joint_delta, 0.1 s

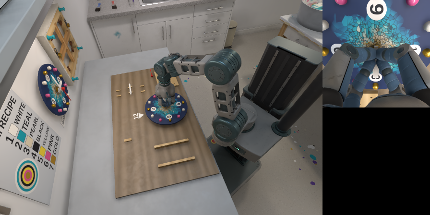R joints -9 84 12 109 1 59 -7, 313 -318 76, 0 -1 -100, 37 -93 1, 5, tips 0 -11 157, 11 0 157, 0 13 159, -15 0 158. Torso joints 543. Base. Camera 678 224 839, -33 -54 -77, -81 58 -6

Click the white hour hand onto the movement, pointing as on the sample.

R505498502499496505501495t500520488i473500481m500467478r532500479 T499 B500500500
